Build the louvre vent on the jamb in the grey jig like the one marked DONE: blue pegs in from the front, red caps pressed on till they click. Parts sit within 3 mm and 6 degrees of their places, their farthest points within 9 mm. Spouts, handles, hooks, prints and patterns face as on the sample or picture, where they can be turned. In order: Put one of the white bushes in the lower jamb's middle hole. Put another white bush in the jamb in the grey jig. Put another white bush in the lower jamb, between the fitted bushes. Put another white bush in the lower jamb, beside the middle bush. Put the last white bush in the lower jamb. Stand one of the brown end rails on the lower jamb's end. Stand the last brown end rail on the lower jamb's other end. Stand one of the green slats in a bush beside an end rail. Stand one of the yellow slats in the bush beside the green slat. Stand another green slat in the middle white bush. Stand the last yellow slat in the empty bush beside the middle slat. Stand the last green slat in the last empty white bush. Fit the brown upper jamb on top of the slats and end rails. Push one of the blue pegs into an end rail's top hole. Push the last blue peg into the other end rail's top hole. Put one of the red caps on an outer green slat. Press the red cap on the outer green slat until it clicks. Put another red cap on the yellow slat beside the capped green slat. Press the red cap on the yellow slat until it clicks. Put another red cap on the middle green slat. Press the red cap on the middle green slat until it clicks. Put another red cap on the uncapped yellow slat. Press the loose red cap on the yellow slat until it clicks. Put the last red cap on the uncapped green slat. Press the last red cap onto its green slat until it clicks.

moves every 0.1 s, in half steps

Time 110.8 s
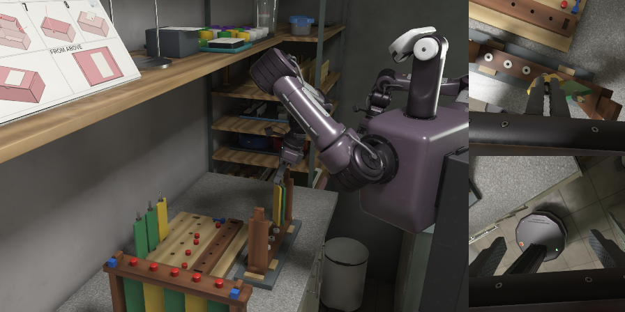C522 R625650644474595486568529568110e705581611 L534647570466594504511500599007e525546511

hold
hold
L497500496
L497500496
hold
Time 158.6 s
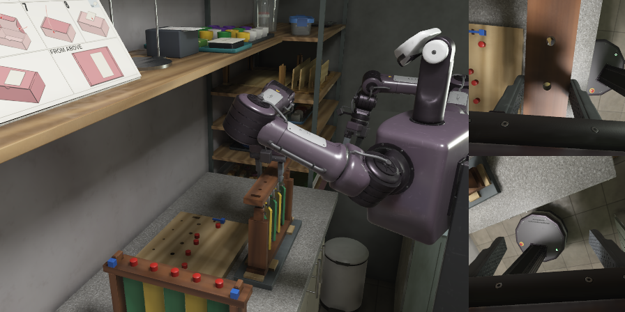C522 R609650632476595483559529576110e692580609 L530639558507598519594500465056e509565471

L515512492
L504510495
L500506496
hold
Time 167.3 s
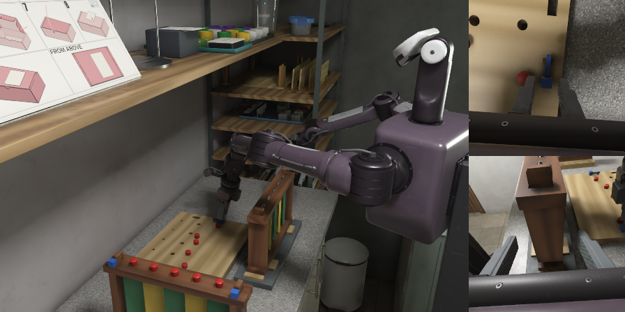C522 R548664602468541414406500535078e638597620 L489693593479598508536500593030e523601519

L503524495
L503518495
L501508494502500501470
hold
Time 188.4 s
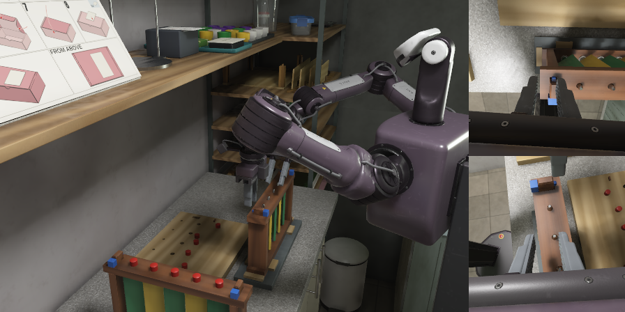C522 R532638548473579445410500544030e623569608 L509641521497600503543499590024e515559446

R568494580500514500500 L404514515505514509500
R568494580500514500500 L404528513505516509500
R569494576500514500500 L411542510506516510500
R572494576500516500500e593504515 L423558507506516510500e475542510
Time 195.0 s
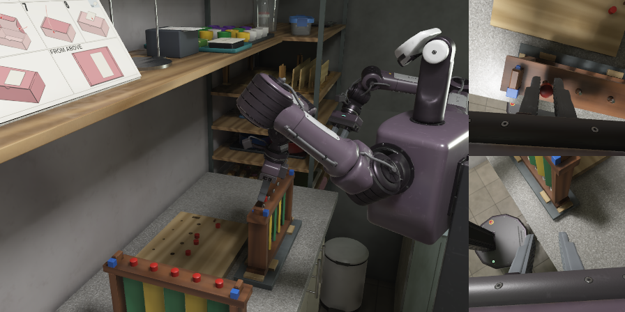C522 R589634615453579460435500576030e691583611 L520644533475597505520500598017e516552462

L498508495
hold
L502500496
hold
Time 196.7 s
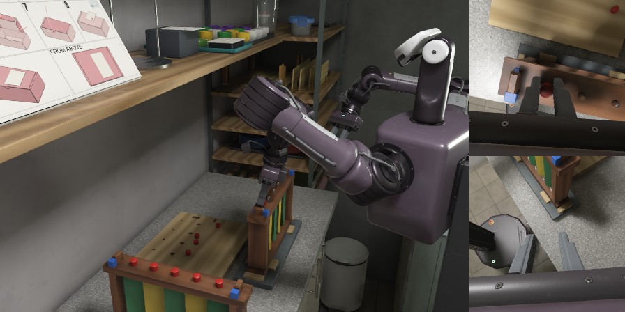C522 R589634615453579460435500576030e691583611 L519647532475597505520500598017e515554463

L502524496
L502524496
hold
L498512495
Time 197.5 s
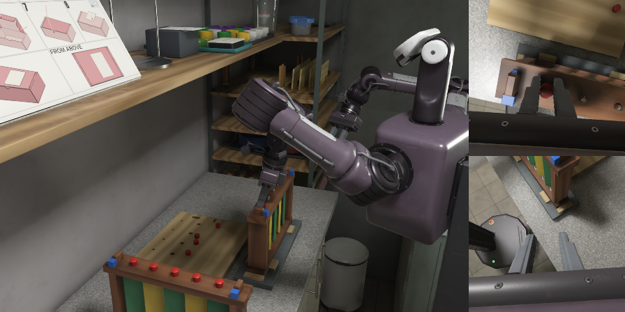C522 R588634615453579460435500576030e691583611 L519648533475597505520500598017e515555463

L502492496
L502496496
hold
hold
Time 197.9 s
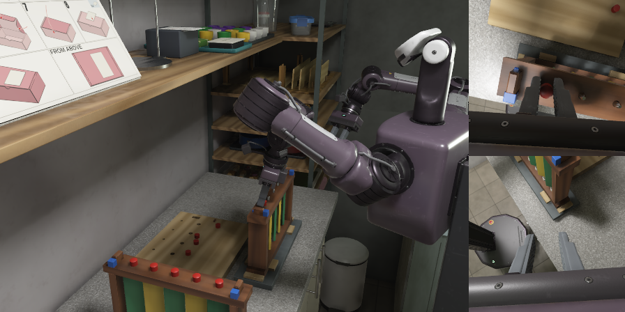C522 R589634615453579460435500576030e691583611 L520647532475597505520500598017e515554463

L499506497
L502510496500500500510
L502506496500500500507
hold
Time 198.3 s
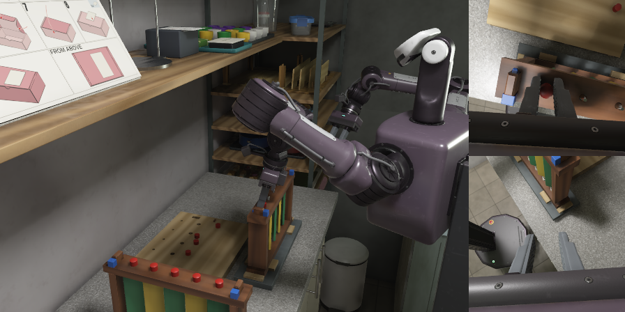C522 R589634615453579460435500576030e691583611 L520649533475597505520500598017e514555464

hold
hold
L499490497
L502482496e508490497
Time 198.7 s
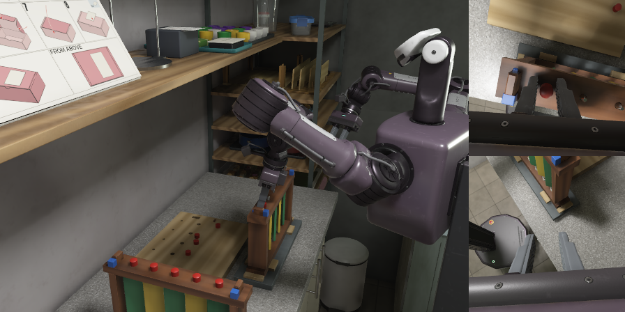C522 R589634615453579460435500576030e691583611 L519648533475597505520500598024e514555464

L502478496501500498500e509488495
L503480495499500497500e504494495
L502488496
hold
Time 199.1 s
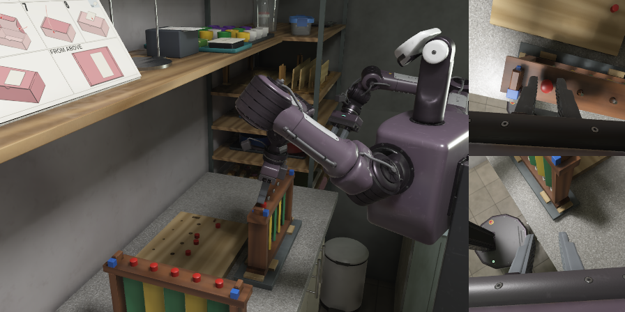C522 R589634615453579460435500576030e691583611 L520644532476597504520500598024e516553462

hold
L499500497500500500483
hold
hold
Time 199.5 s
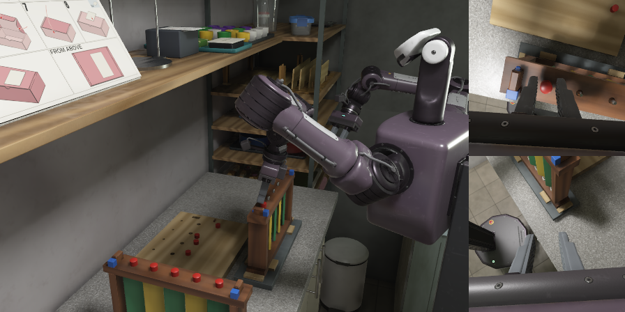C522 R589634615453579460435500576030e691583611 L520644532476597504520501598020e516553462

hold
L502500496
hold
hold
L502504496
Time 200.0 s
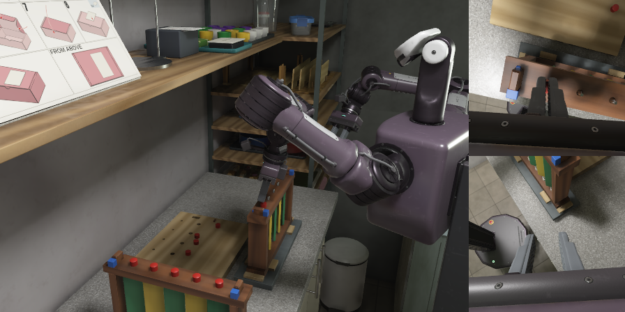C522 R589634615453579460435500576030e691583611 L520644532476597504520501598003e516553462

L500508496
L499508497
L501504498
hold
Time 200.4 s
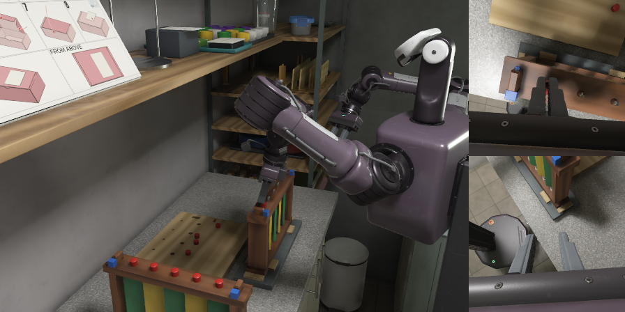C522 R589634615453579460435500576030e691583611 L520646532476597504520501598003e515553463

hold
hold
L499510497
L500516496
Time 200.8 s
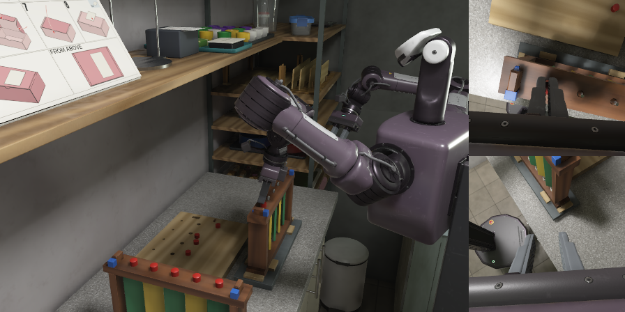C522 R589634615453579460435500576030e691583611 L520646533476597505520500598003e515553463

L500520496
L498524495
L497518496
L497512496
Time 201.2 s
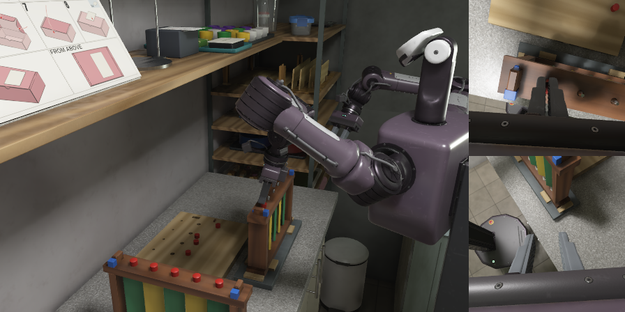C522 R589634615453579460435500576030e691583611 L520646533476597505520500598003e515554463

L497508496
L498504495
L500502496
hold
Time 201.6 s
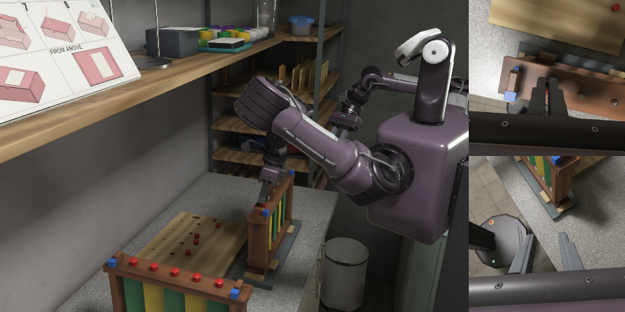C522 R589634615453579460435500576030e691583611 L520646533476597504520501598003e515554463

L500502496
hold
hold
L499486497500502500500
L493474496502504501529
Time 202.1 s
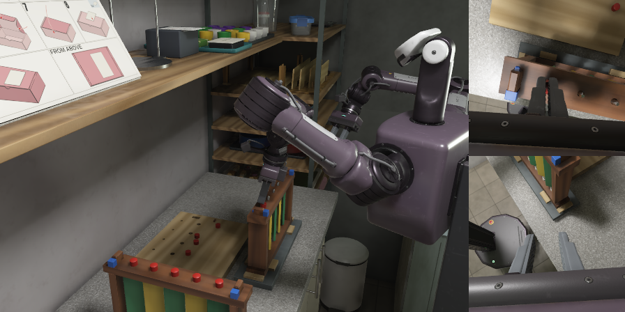C522 R589634615453579460435500576030e691583611 L520646532476597504521501598003e515554462

L470478501502508501500
L446490505500512500500e499504488
L421502510502516501500e494510490
L404512515501518503500e487518494
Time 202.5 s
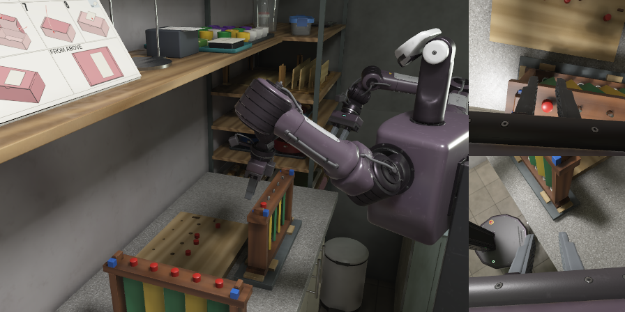C522 R589634615453579460435500576030e691583611 L509642534477597507530500595030e515554459

L402530514501522503500
L411546514503526504500e472546502
L420560512503526504500e465562503
L430574510503524504500e462574504
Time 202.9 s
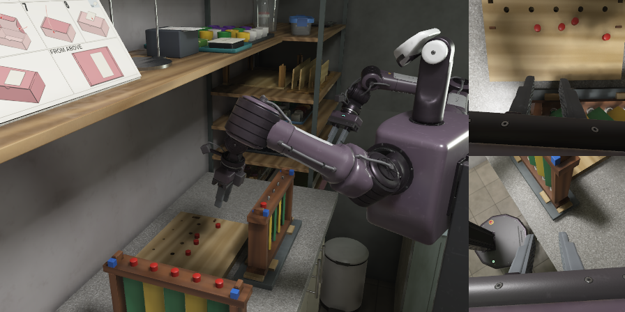C522 R588634615453579460435500576030e691583611 L488652538477597512547500588032e509564458

L439582510503524504500e466580506
L444584510503524504500e473572509
L445586513503522504500e480564514
L445584513503522504500e484560519
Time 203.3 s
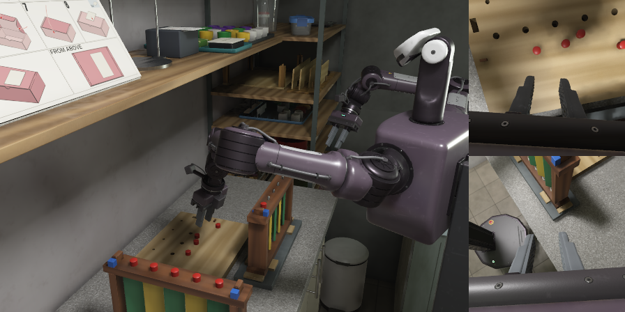C522 R588634615453579460435500576030e691583611 L474671541477596517561500579032e504579460

L447584512502520501500e487562522
L451578509502516501500e490554529
L463558507504510502500
L479536506504506502500
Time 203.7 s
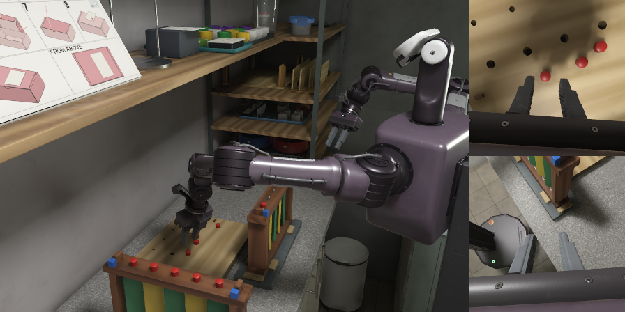C522 R588634615453579460435500576030e691583611 L463687543479596520571500571032e501590464

L492516503
hold
L503498499500500500500
L503498499
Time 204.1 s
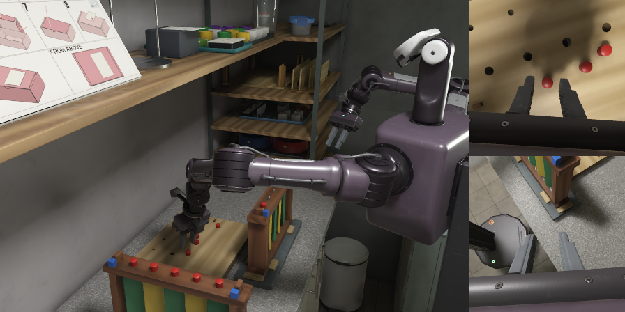C522 R589634615453579460435500576030e691583611 L462690543479595521571500570032e501591465

hold
L500506500
L499516502
L499524502
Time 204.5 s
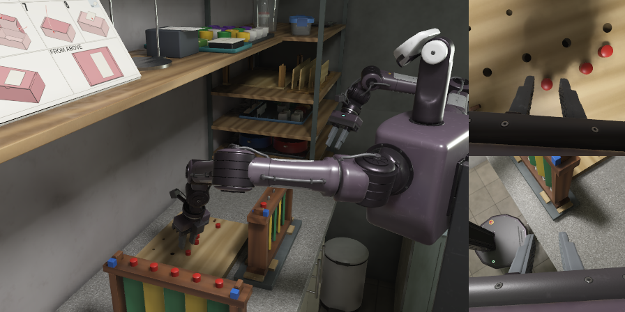C522 R588634615453579460435500576030e691583611 L462691544479595521572500570032e501592466

L499528502
L499526502
L503520499
L501508498
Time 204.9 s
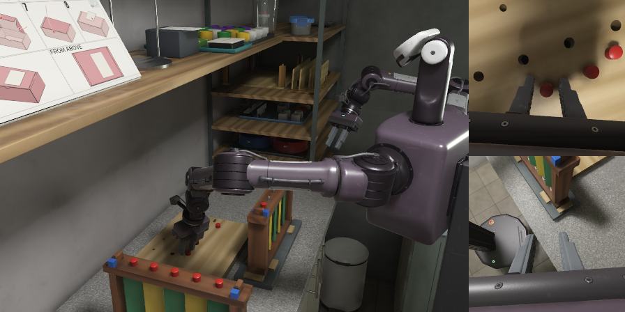C522 R588634615453579460435500576030e691583611 L461697545479596521571500570032e501595468

hold
hold
L504498497500500500468
hold
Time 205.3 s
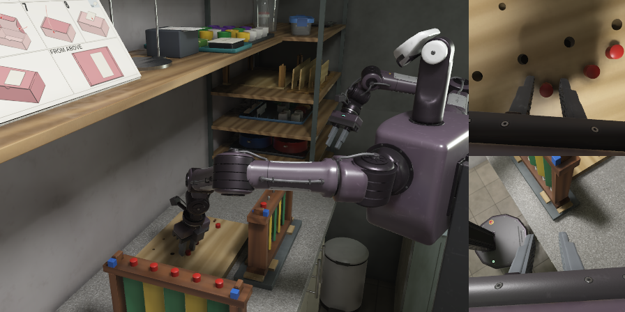C522 R589634615453579460435500576030e691583611 L462697544479595521571500570032e501595468

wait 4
L501500498
hold
hold
hold
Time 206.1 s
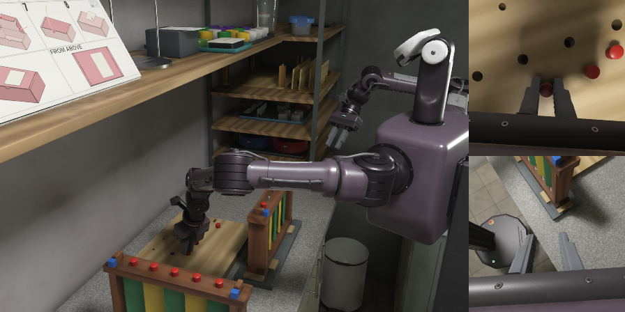C522 R588634615453579460435500576030e691583611 L462697545479595521571500570017e501595468

hold
hold
L503500499
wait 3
L501482498
L504462497500498500500
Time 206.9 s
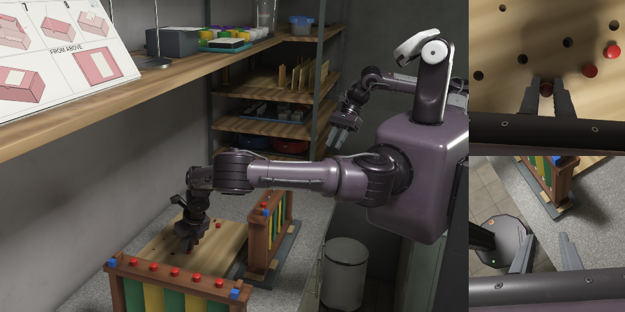C522 R588634615453579460435500576030e691583611 L462695545479595521571500570017e501594468

L513432497500492500500
L527410500500488500500
L542400501500488500500e505454489
L551404501500486500500
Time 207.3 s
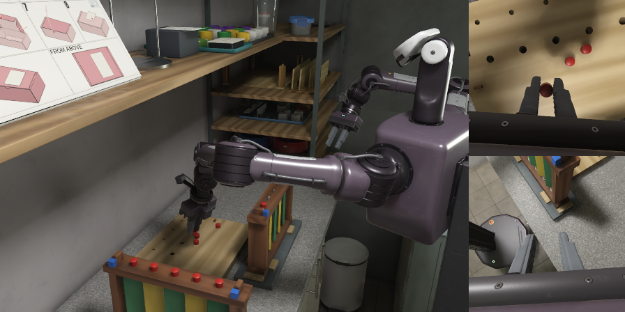C522 R588633615453579460435500576030e691583611 L469676545477595520565500576017e502587463

L555404501500484500500
L555406501498484499500
L555406501498484499500
L559408502500484500500e517440515
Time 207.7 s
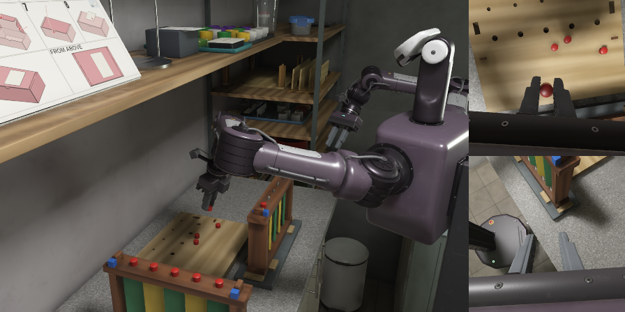C522 R588634615453579460435500576030e691583611 L481655545475595517555500583017e504579461

L568414502500482500500e526420519
L580424499498482499500e533416523
L593446497498482499500e535424524
L602466497500484500500e536436527
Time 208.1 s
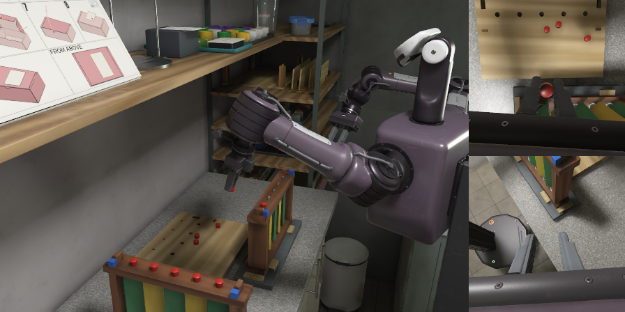C522 R589634615453579460435500576030e691583611 L499641546472595513543500590017e511561464

L606484497501486498500e532450531
L603498495499486497500e532456536
L592506494499488497500e531462537
L573512496501492498500e521478535
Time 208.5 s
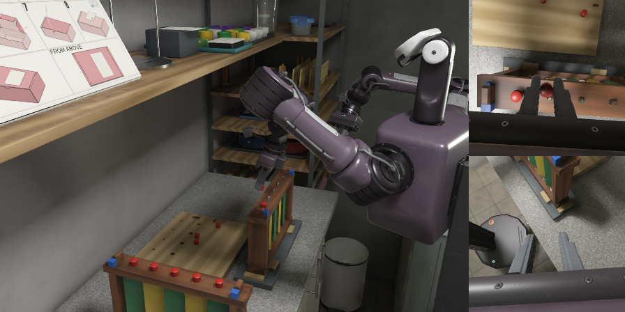C522 R589634615453579460435500576030e691583611 L519640545472595510535501594017e518550471

L544516497
L517520497
L502516496
L498508495
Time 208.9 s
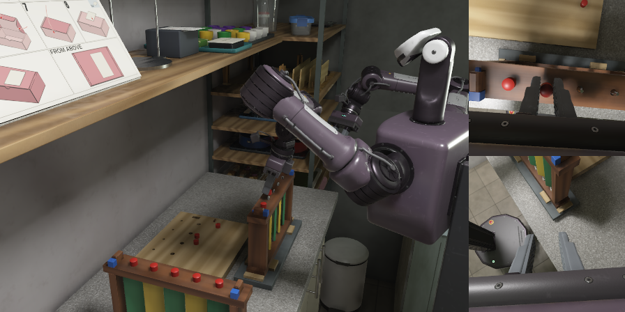C522 R589634615453579460435500576030e691583611 L525644545472596510534500594017e518550474

L500502496
hold
hold
hold
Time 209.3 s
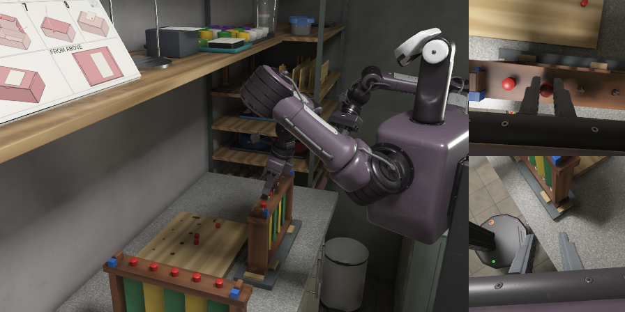C522 R589634615453579460435500576030e691583611 L525644545472595510534500594017e518550474

hold
hold
hold
L498498495
hold
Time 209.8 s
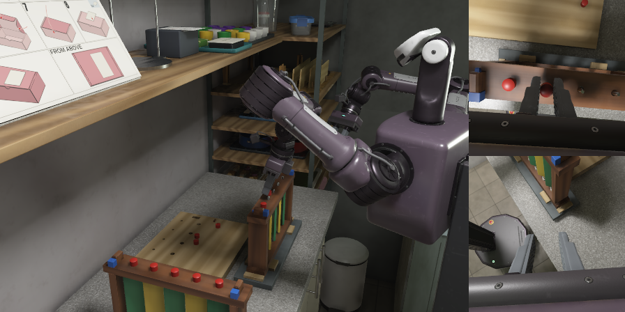C522 R589634615453579460435500576030e691583611 L524644545472596510534500594017e518550474

hold
hold
L501508498
L504516497
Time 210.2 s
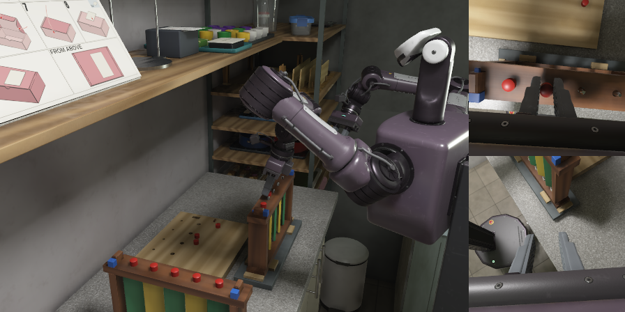C522 R589634615453579460435500576030e691583611 L524646545472596510534500594017e518551474

L504518497
L502514496500500500510
L500508496500500500508
hold
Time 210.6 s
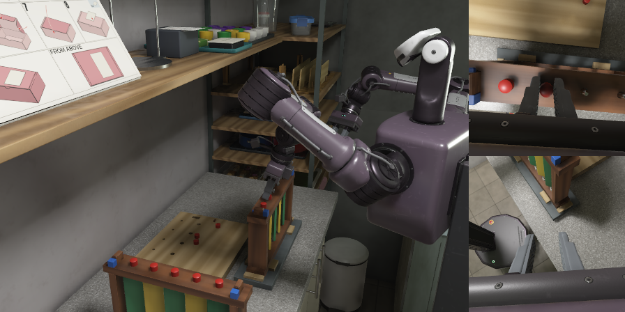C522 R589634615453579460435500576030e691583611 L525648545472596510534500594025e517552476

hold
L501498498
L501492498499500497500
L502486496498500495500
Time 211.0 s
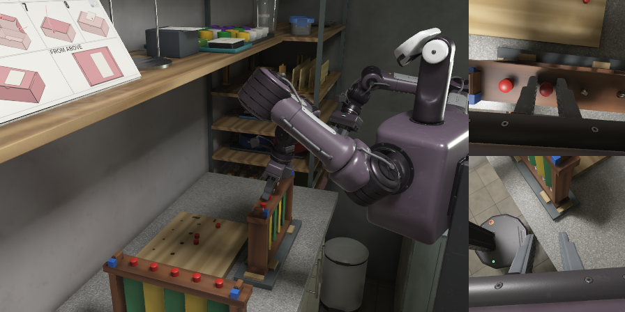C522 R589634615453579460435500576030e691583611 L525647545473596509534500594025e517552476

L502482496497500492500
L500482496497500492500
hold
hold
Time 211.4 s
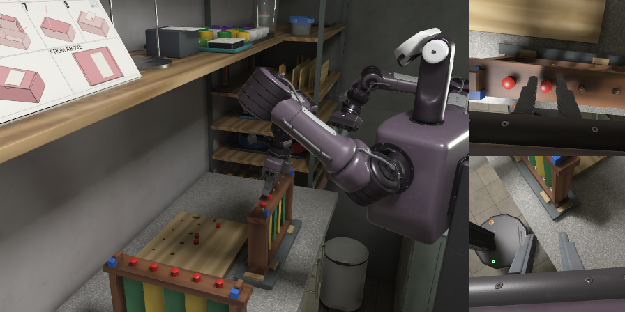C522 R589634615453579460435500576030e691583611 L525645545478597508534500594025e517552474

hold
L501498498500500500483
hold
L500500496
hold
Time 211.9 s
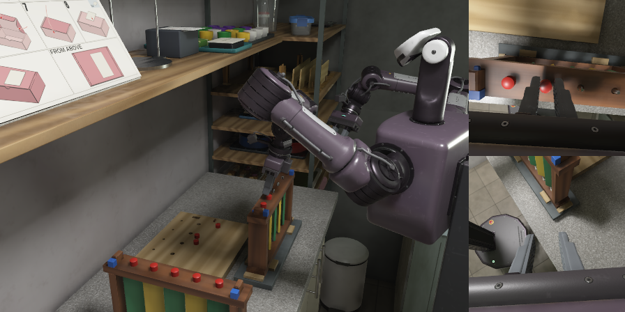C522 R589634615453579460435500576030e691583611 L525645545478597508534500594010e517552474

hold
hold
hold
L499506497
L499510497
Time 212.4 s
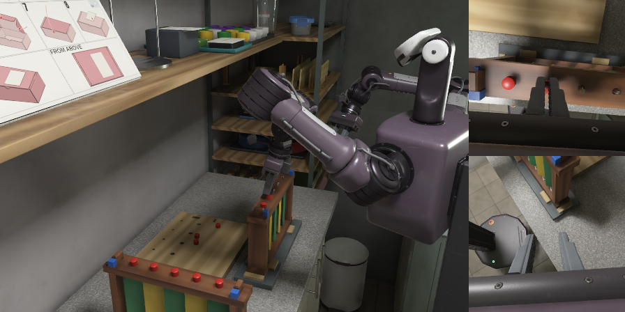C522 R589634615453579460435500576030e691583611 L525645545478597508534500594005e517552474

L502508496
hold
L500506496500500500500
hold
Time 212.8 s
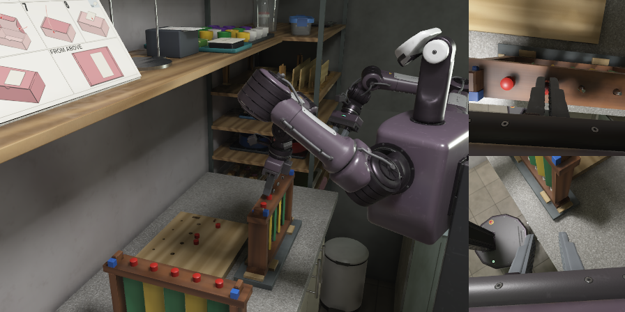C522 R589634615453579460435500576030e691583611 L525646545477597508534500594005e517552474

hold
L500512496
L500516496
L501522494
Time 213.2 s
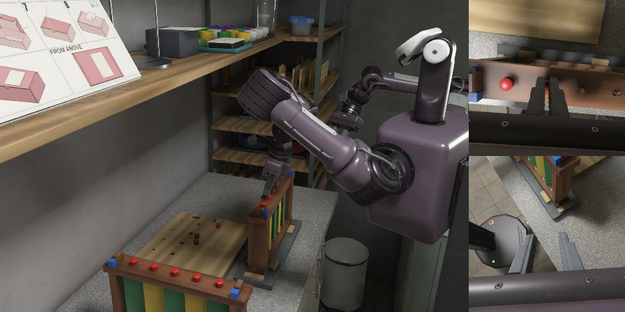C522 R589634615453579460435500576030e691583611 L525646546477597508534500594005e517552474

L501524494
L498520495
L496514494
L496510494
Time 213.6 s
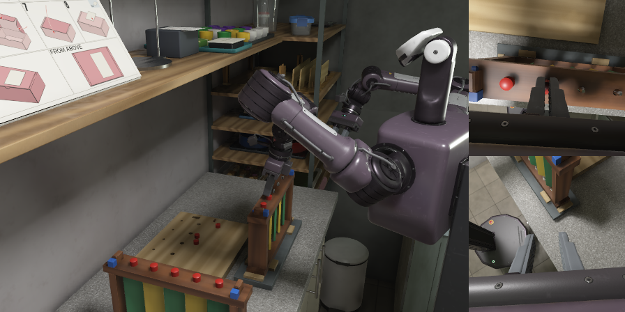C522 R589634615453579460435500576030e691583611 L525646545477597508534500594005e516553474

L498506495
L501504494
hold
hold
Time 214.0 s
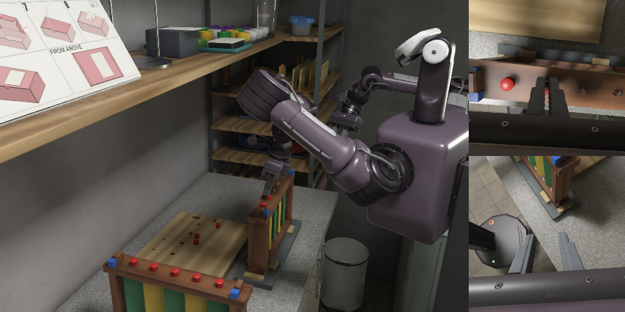C522 R589634615453579460435500576030e691583611 L525646545477597508534500594005e517553474

L500504496
hold
hold
L499488497500502500500e507492499
L495476497500506500527e509488491
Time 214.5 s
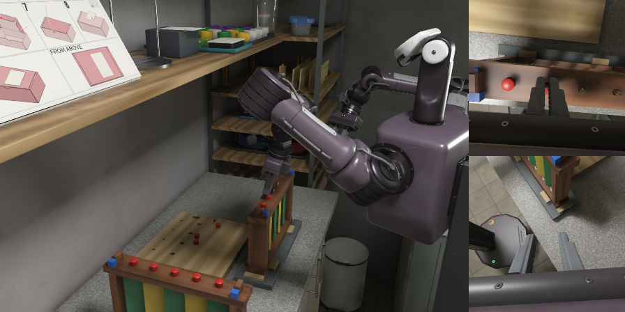C522 R589634615453579460435500576030e691583611 L524644545477597508535500594005e517552474

L472478502502510501500
L446488509502516501500
L421502515503522504500
L405514520503526504500
